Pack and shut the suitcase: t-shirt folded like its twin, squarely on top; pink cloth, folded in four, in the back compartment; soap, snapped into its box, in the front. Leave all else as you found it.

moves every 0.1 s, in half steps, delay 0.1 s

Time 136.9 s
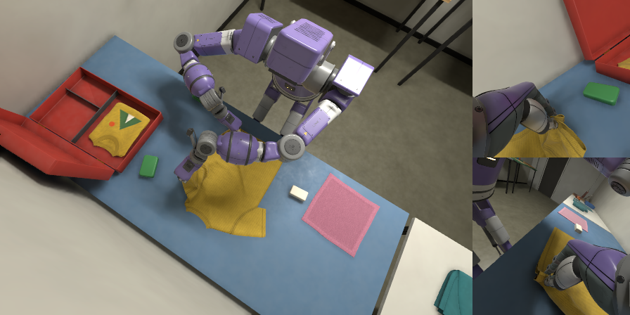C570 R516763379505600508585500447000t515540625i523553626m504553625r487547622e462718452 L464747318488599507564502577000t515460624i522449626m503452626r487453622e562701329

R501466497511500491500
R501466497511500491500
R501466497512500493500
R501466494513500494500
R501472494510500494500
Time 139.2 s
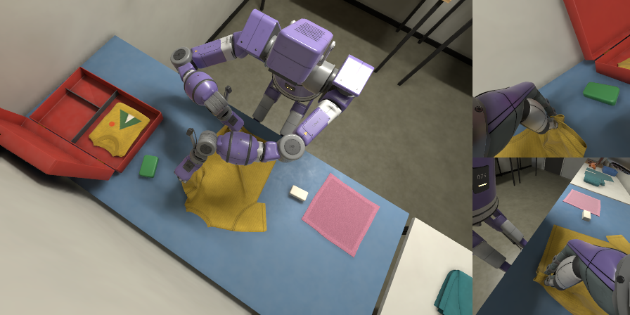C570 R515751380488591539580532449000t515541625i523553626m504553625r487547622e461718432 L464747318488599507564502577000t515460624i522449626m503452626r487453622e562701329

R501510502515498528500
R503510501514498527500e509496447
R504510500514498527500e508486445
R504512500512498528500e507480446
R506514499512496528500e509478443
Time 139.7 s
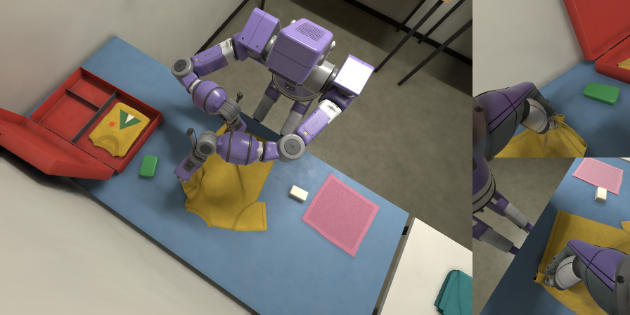C570 R514754380467580550570557456000t515541625i523553626m504553625r487547622e463718419 L464747318488599507564502577000t515460624i522449626m503452626r487453622e562700329

R506518499512496528500e512478443
R508520497512496528500e517476440
R510522496512496528500e520478441
R510522496510496524500e520480445
R508520497509496518500e519480455
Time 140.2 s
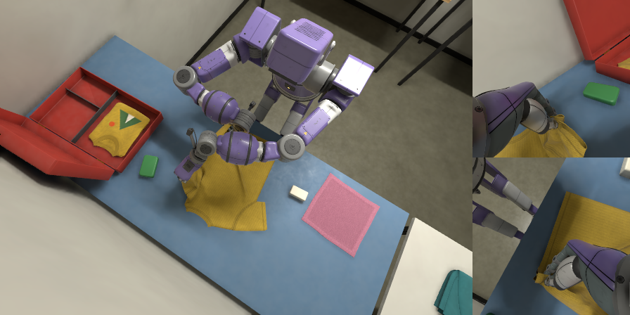C570 R515758380447563557555576466000t515541625i523553626m504553625r487547622e466712403 L464747318488599507564502577000t515460624i522449626m503452626r487453622e562700329

R506514499506498513500e517480463
R506510499504498510500e512486474
hold
R502502499501500502500
hold
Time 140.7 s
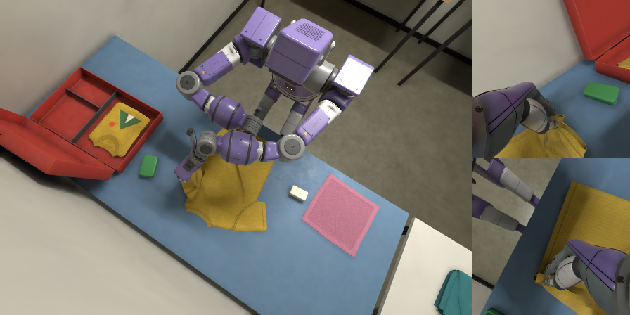C570 R516761379440555558548583470000t515541625i523553626m504553625r487547622e470708395 L464747318488599507564502577000t515460624i522449626m503452626r487453622e562701329

hold
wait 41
R503504498e501494494
R508510497498498501500e505490490
R513514494e511494484
R518518491498496501500e514494477
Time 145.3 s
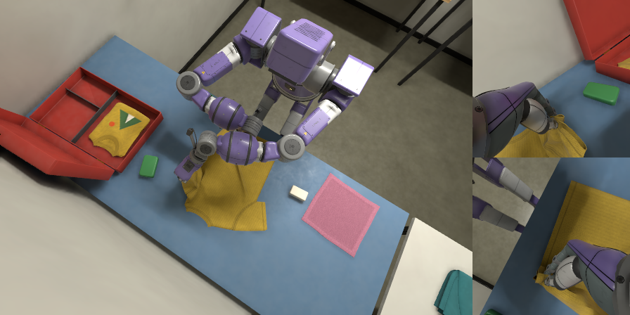C570 R517761379440555558547583470000t515541625i523553626m504553625r487547622e470707394 L464747318488599507564502577000t515460624i522449626m503452626r487453622e562700329

R520518490498496501500e516492473
R521514489497496499500e517492475
R523512488496496498500e515492479
R524512490495496496500e513494483
R523508488494498494500e510496486
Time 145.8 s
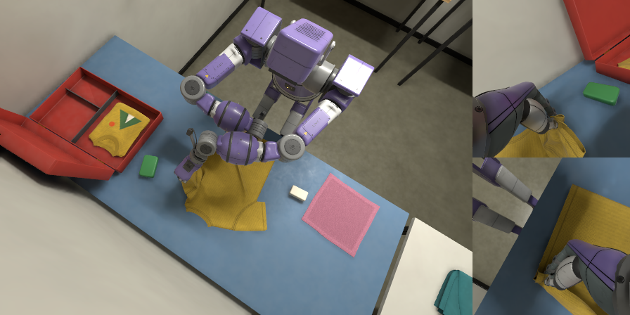C570 R522766376438556555548582470000t515541625i523553626m504553625r487547622e474706388 L464747318488599507564502577000t515460624i522449626m503452626r487453622e562700329

R523506488494498494500
R520504490494498494500
R516502492
hold
hold
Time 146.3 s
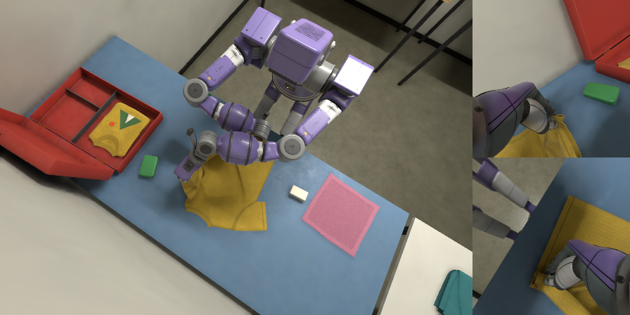C570 R527767374440561551552579467000t515541625i523553626m504553625r487547622e477706385 L464747318488599507564502577000t515460624i522449626m503452626r487453622e562701329

hold
hold
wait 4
R495498503497500499500
R489496505496498498500
R482494509495498496500
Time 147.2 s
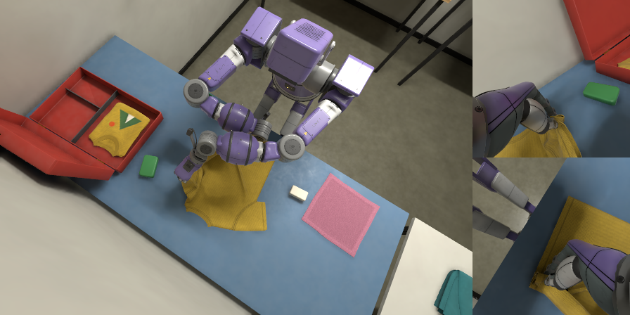C570 R527767374440561551552579467000t515541625i523553626m504553625r487547622e476706385 L464747318488599507564502577000t515460624i522449626m503452626r487453622e562701329

R477492512496498493500
R470490516493500493500
R466490517491500489500
R466492517490498487500
R467496516490496485500
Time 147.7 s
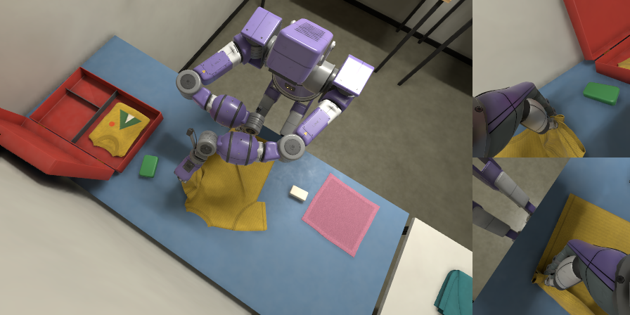C570 R521765377443568547557573463000t515541625i523553626m504553625r487547622e469704395 L464747318488599507564502577000t515460624i522449626m503452626r487453622e562701329

R469500515488496481500
R469502515486498478500
R471502514483498477500
R471504514485496476500
R473504514484496475500
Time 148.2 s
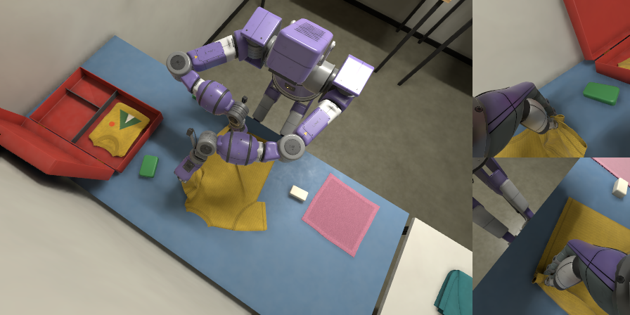C570 R514766380455581536569558457000t515541625i523553626m504553625r487547622e459703415 L464747318488599507564502577000t515460624i522449626m503452626r487453622e562701329

R475506513484496475500
R475506513483496477500
R474508511482496478500
R476508510482496478500
R477510512483496480500
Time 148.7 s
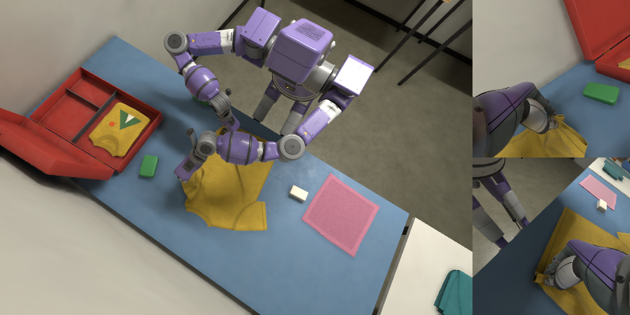C570 R508767383472594522581535453000t515541625i523553626m504553625r487547622e456701439 L464747318488599507564502577000t515460624i522449626m503452626r487453622e562701329

R480510510484496482500
R484508508488496484500
R487508506490498487500
R490506504493498493500
hold
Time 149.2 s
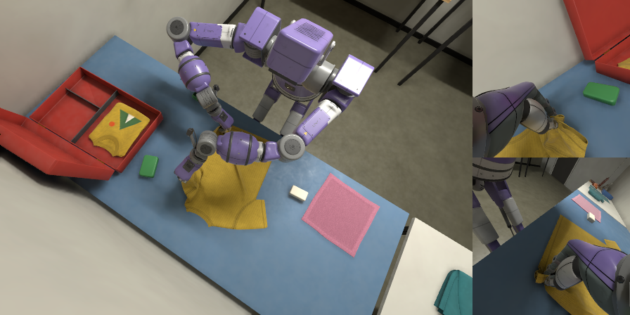C570 R503770384487599509587516453000t515541625i523553626m504553625r487547622e458700454 L464747318488599507564502577000t515460624i522449626m503452626r487453622e562701329

hold
hold
Rt502521491i497486495m500495498r500502500
Rt501507496i498497498m500503499r500508500
Rt500491499i499512500m500512500r500517500
Rt501486500i499514500m501514501r500518500
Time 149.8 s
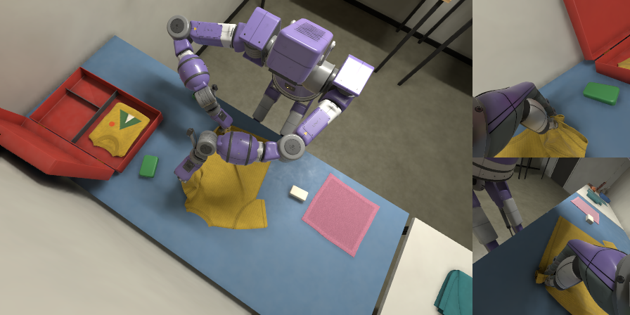C570 R503770385488599507587514453000t514540625i522552626m504553625r487549622e458700455 L464747318488599507564502577000t515460624i522449626m503452626r487453622e562701329

Rt502485500i499517499m501513501
Ri499513497m500506500r500506500
Rt500497500m500502500
Rm500499500
Ri500498501m500499500
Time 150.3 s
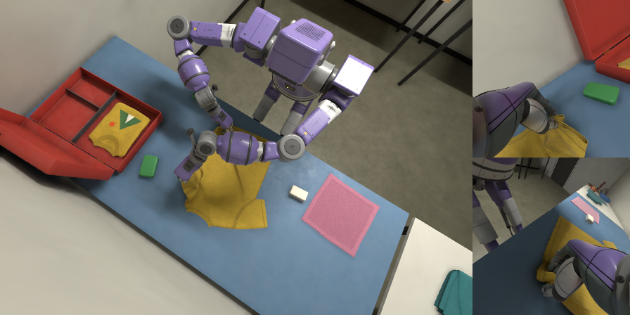C570 R503770385488599507587514453029t515525624i521571624m504568625r487567622e458700455 L464747318488599507564502577000t515460624i522449626m503452626r487453622e562701329

Rt500501500i500496502
R500496500499500498500
R500490500498500497500
R498480501497500495500
R498472504497500495500
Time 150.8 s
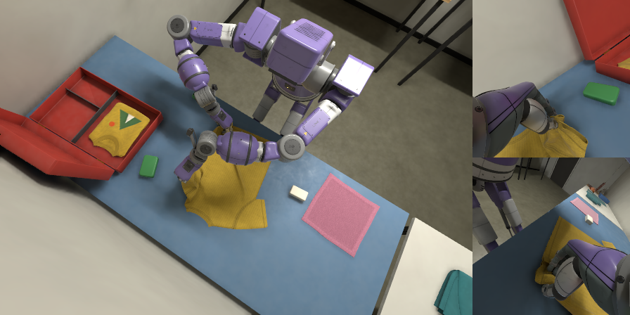C570 R503769385489599507587513453027t515526624i520568625m504567625r487567622e458699455 L464747318488599507564502577000t515460624i522449626m503452626r487453622e562701329

R498472504497500492500
R497476502496500493500
R493486504496500493500
R489490509496500493500
R482494516496498493500
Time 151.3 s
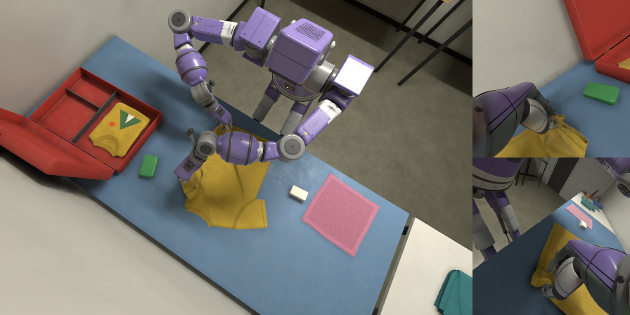C570 R502763385495600503588506453026t515526624i520568625m504567625r487567622e459697460 L464747318488599507564502577000t515460624i522449626m503452626r487453622e562701329

R475496520496498493500
R475498520499498494500
R478500518500498496500
R486500511
R493500504
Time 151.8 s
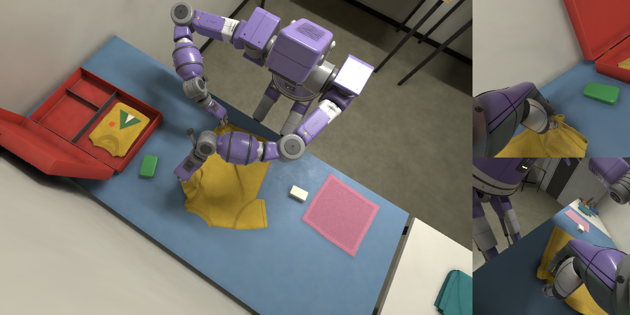C570 R497762390500600500589500454026t515526624i520568625m504567625r487567622e461694467 L464747318488599507564502577000t515460624i522449626m503452626r487453622e562701329

hold
hold
R501502497t500498500i501501500m500502500r500502500
R500506493500498500500
R503510489500496500500
R503512486500494500500i500501500
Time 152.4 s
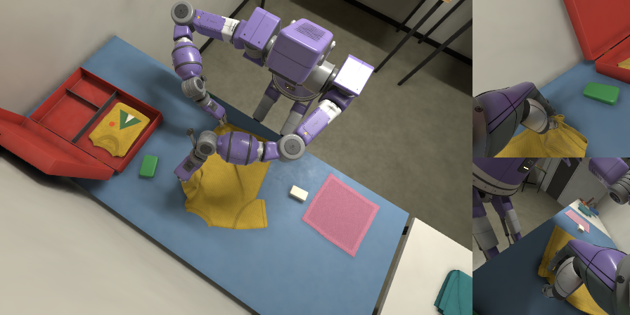C570 R497763390500600500589500455029t515525624i521569625m504569625r487569622e461695467 L464747318488599507564502577000t515460624i522449626m503452626r487453622e562701329

R503514486498494501500
R503514489498494501500
R504516491
R505516492
R504518495
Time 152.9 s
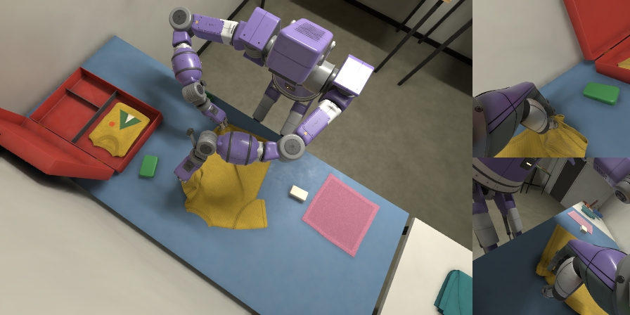C570 R497766387500600500591500459030t515524624i521569626m504569625r487569622e460697462 L464747318488599507564502577000t515460624i522449626m503452626r487453622e562700329

R504518495
R502516496
R502512499
hold
hold
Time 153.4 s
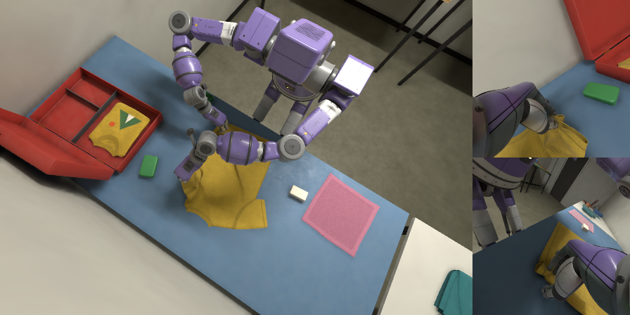C570 R498770385500600500591500459030t515524624i521569625m504569625r487569622e459699460 L464747318488599507564502577000t515460624i522449626m503452626r487453622e562700329

hold
hold
R500504500
hold
hold
Rm500501501
hold
hold
Ri499501500
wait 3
Rm499502500
R500504500t500505500i501496500m500495500r500494500
R502504499
R503504498r500494500
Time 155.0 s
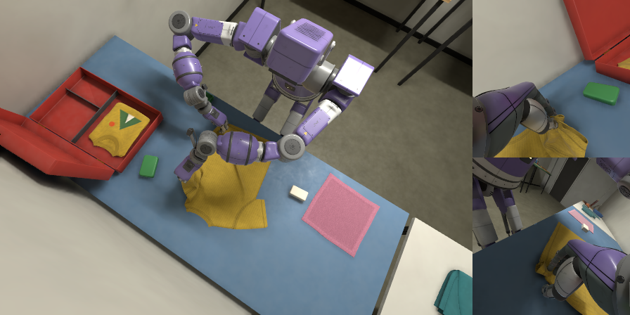C570 R498770385500600499591500459026t515526624i521567625m504567625r487567622e459699460 L464747318488599507564502577000t515460624i522449626m503452626r487453622e562701329

R504504500t500504500i500496500m500495500r500494500
Rt500504500i500496500m500495500r500494500
R503504501m500495500r500494500
R504504500t500504500i500496500m500495500r501494500
R503504498t500504500m500495500r501494500
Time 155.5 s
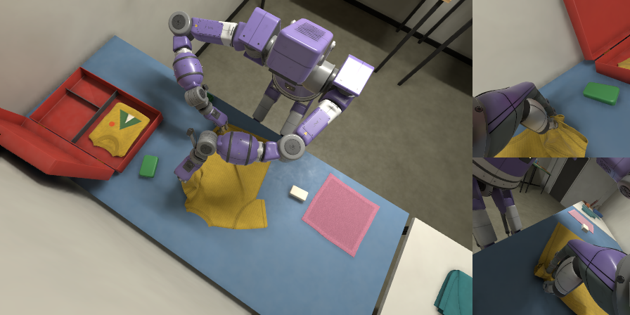C570 R500771385500600499591500459013t515532624i521562625m504560625r487558622e459699459 L464747318488599507564502577000t515460624i522449626m503452626r487453622e562701329

R503504498t500504500i500497500m500495500r500494499
R503504501t500504500i500497500m500495500r500494499
R503504501t500505500i500497501m500495500r500494500
Rt500505500i500497501m500495500
Rt500506500i500496501m500495500
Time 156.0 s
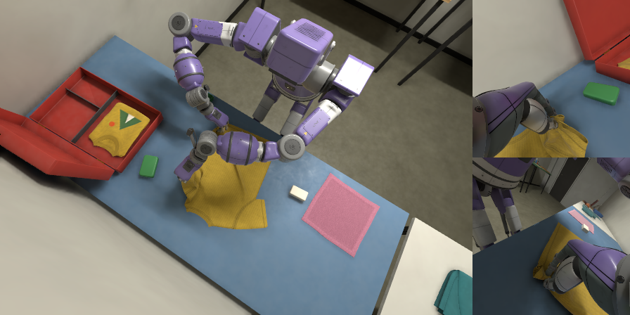C570 R501771384500600499591500459003t515537625i521556625m504553625r487549622e459699459 L464747318488599507564502577000t515460624i522449626m503452626r487453622e562701329

Rt499507500i500495500m500494500
Rt499508499i500494499
Rt500504498i500493498
Rt501515495i499493497m501495497
R498504501t502524492i499489496m501493496
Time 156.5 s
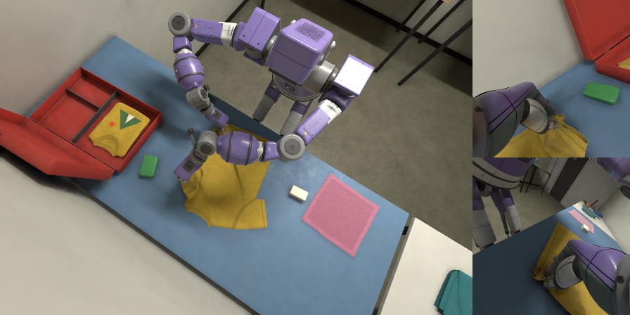C570 R501770384500600499591500459000t515536626i521551626m504549627r488547622e459699459 L464747318488599507564502577000t515460624i522449626m503452626r487453622e562701329

Rt503531488i498486494m501492495
hold
hold
hold
Ri503485494
R500500500503500501500
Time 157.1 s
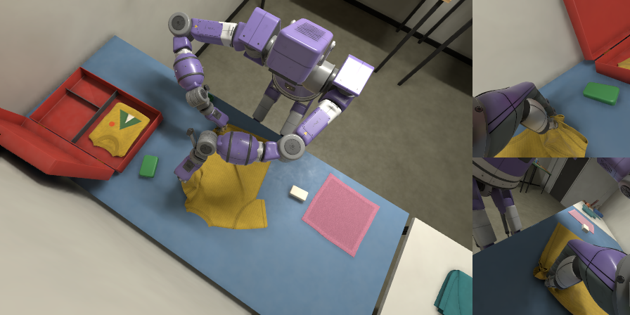C570 R501770384500600500591500459000t513539626i517552626m504549626r488547622e459699459 L464747318488599507564502577000t515460624i522449626m503452626r487453622e562701329

R502494499505502504500
R503486498509502506500
R507476496514500510500
R510470494517500513500
R512468493522500517500
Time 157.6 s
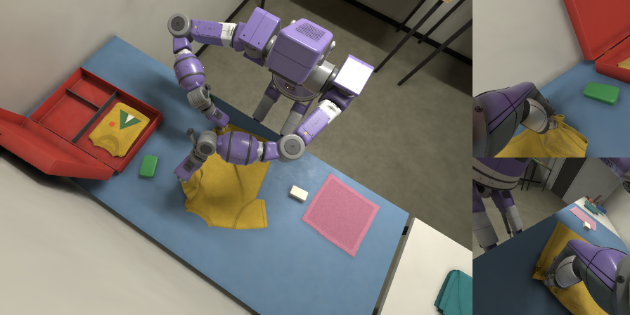C570 R501768384496600505591506458000t515540625i521552626m504549626r488547622e458699456 L464747318488599507564502577000t515460624i522449626m503452626r487453622e562701329

R512470493523502518500
R512472493524502520500
R512474493525502522500
R512478493525502522500
R511480491525504525500
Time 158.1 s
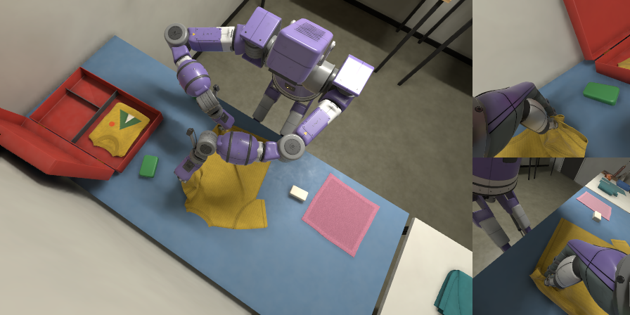C570 R503760383480594526587529461000t515541625i521552626m504549626r488547622e456699442 L464747318488599507564502577000t515460624i522449626m503452626r487453622e562700329

R509484492523504526500e504488420
R510488494521504527500
R511492495521502527500
R511496495521502527500 L500500500
R510502494520502528500
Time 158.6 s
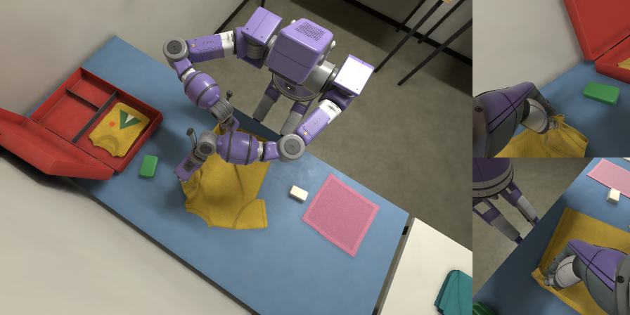C570 R505756382460580545576556467000t515541625i521552626m504549626r488547622e457698422 L464747318488599507564502577000t515460624i522449626m503452626r487453622e562700329

R510510496520500528500
R510514496518500529500
R508518497516500525500
R506518499515500524500
R503518498512498519500e521504458
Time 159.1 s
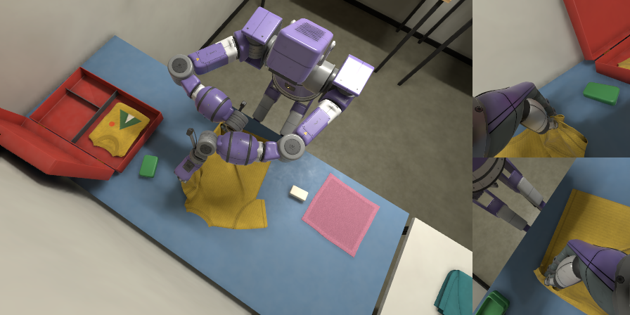C570 R507757382444560557560577478000t515541625i521553626m504549626r488547622e463699404 L464747318488599507564502577000t515460624i522449626m503452626r487453622e562700329

R504514500508498514500e516498469
R503508498504500507500e511492479
R502504499
R500502500500500500500
hold
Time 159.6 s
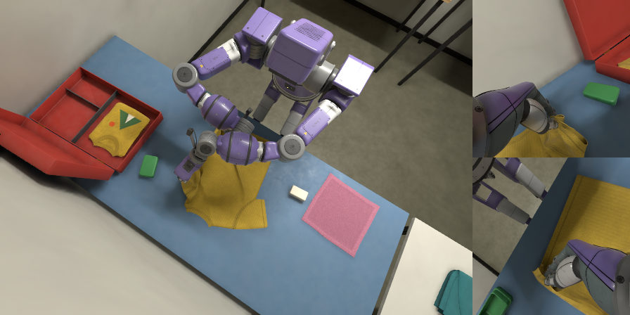C570 R508760381438550560551584483000t515541625i521553626m504549626r488547622e467699397 L464747318488599507564502577000t515460624i522449626m503452626r487453622e562700329

hold
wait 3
R503506498
R510512496497498499500
R515518493497496499500
R516518492496494498500
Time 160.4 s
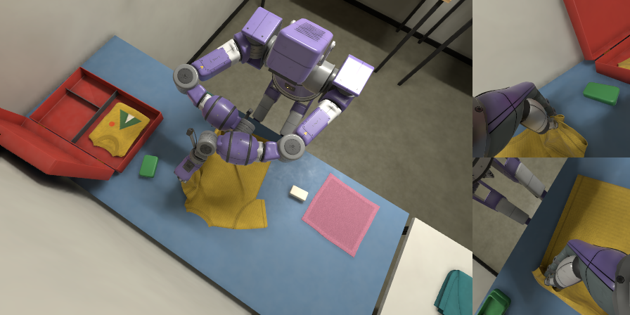C570 R509762381437550559552584483000t515541625i521553626m504549626r488547622e467700396 L464747318488599507564502577000t515460624i522449626m503452626r487453622e562700329

R520518490495496496500
R522516491491496494500
R524514490490496492500
R525512491491496489500
R521508492492498491500
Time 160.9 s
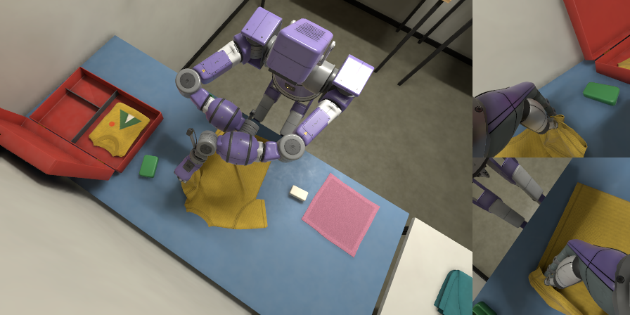C570 R514766378438557554556580481000t515541625i521553626m504549626r488547622e469703394 L464747318488599507564502577000t515460624i522449626m503452626r487453622e562700329

R516506495493498493500
R510502496
hold
hold
R500500500
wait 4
R500500500498500501500 L505496497502498503500
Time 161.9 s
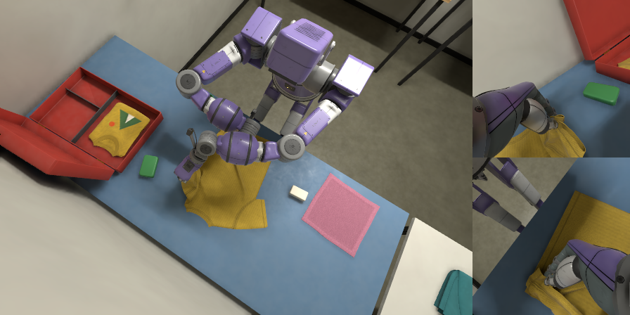C570 R517767377439561551560577478000t515541625i521553626m504549626r488547622e470704394 L464747318488599507564502577000t515460624i522449626m503452626r487453622e562700329

R501500502497498502500 L510490494504496507500e515492483
R503500501496498505500 L515486490506494510500e527492476
R503500501496496505500 L519482488508490514500e532498473
R503502501493494504500 L525484484511486517500e542510469
R503500501492494505500 L532484480514484522500e553514464
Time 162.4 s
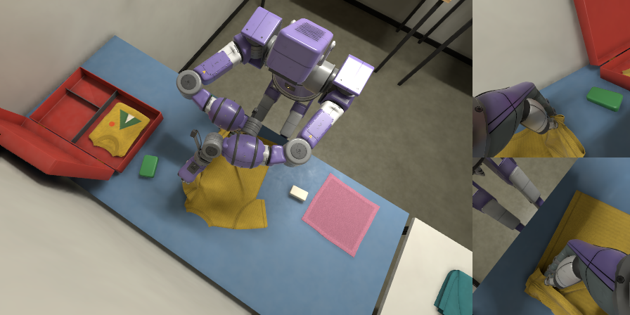C570 R517767377437561548558578477000t515541625i521553626m504549626r488547622e470704393 L467743316479597511559504581000t515460624i522449626m503452626r487453622e567700325

R504500500490496506500 L535488481515484524500
R504500500493496507500 L535496481516486525500
L534506483516488525500
R502500499497498502500 L536512482517490527500
R503500498 L536516482517492527500
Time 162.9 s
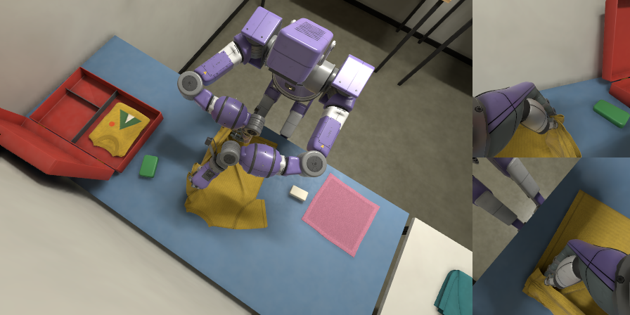C570 R518767377432561542556579474000t515541625i521553626m504549626r488547622e471703392 L475742311457588519548504588000t515460624i522449626m503452626r487453622e582706317

R504500500500500500500 L535522481519492526500
R504500500 L534526483519494526500e564544493
R503500501502500499500 L534530483517496527500e564544497
R503500498502500499500 L534530483515498528500e563546503
R503500498502502499500 L533532484516498530500e560548510
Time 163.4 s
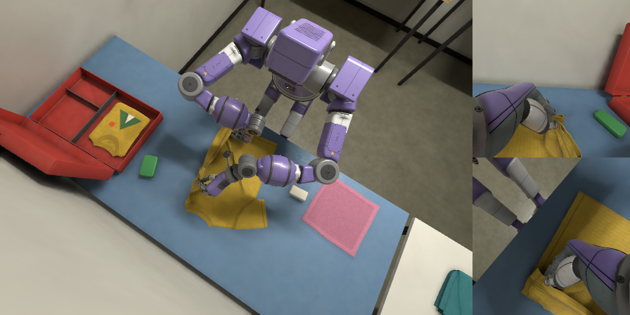C570 R519767377432561541556579475000t515541625i521553626m504549626r488547622e471704391 L483747307436571529542501591000t515460624i522449626m503452626r487453622e598717314

R503500498 L531536485518498529500
R503500498 L529538486517498527500
R504500500 L528542488514498527500
R504500500 L526542489513498525500
L524540490512498523500
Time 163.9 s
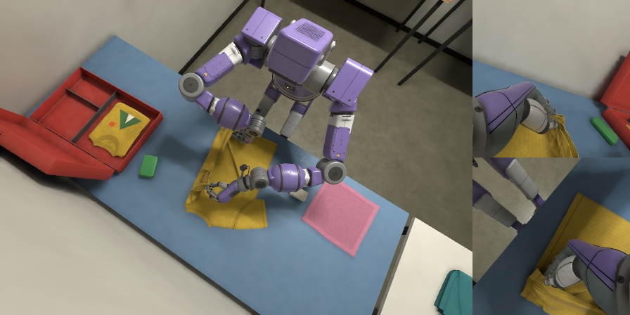C570 R520767376433561542556579475000t515541625i521553626m504549626r488547622e472704390 L490756304421549536541498591000t515460624i522449626m503452626r487453622e612729318

R502500499 L520534490510498520500
R503500501 L513526494508500516500
L510520496506500510500
R502500499 L503512498503500505500
hold
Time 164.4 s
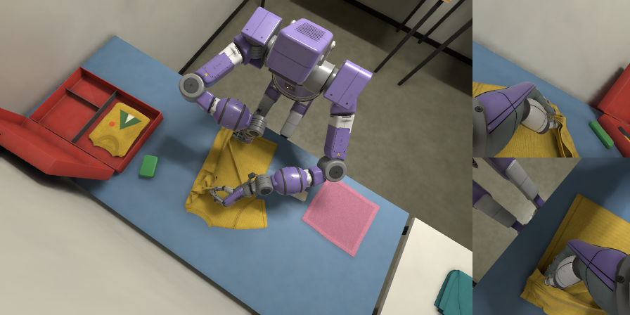C570 R521767376433561542556579474000t515541625i521553626m504549626r488547622e472704390 L494762302415535539541497591000t515460624i522449626m503452626r487453622e617737323

hold
hold
hold
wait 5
R504500500 L507500496501498502500
R508502497501498502500 L511502491
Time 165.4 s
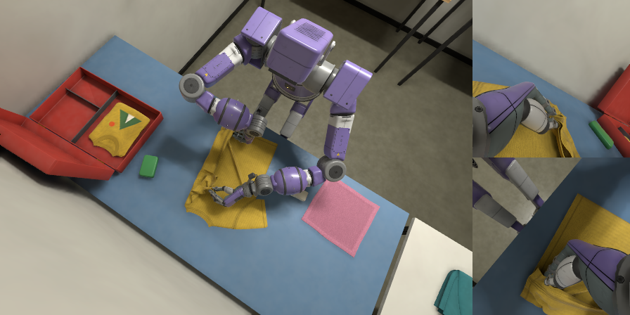C570 R521767376433561542556579475000t515541625i521553626m504549626r488547622e473704389 L494763302415534539541497591000t515460624i522449626m503452626r487453622e617737323

R512502497502498503500 L516504488502500503500
R511502495 L516504488502500503500
R511502495502500503500 L516504488
R510500496 L513504490501498502500
R506500499 L509502492499500503500
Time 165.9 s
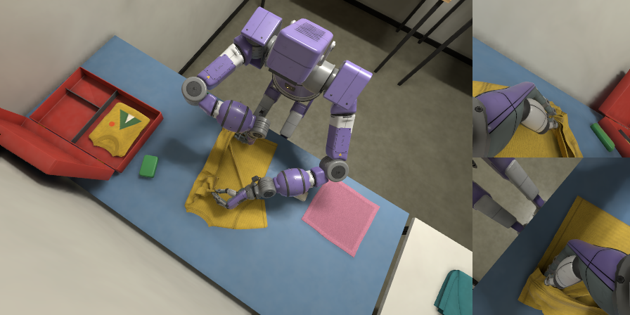C570 R523768375431559542554580476000t515541625i521553626m504549626r488547622e475705386 L497763300414532539540496592000t515460624i522449626m503452626r487453622e619737323

hold
hold
hold
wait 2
R506500499498500501500 L505500497
R513500494 L512502493
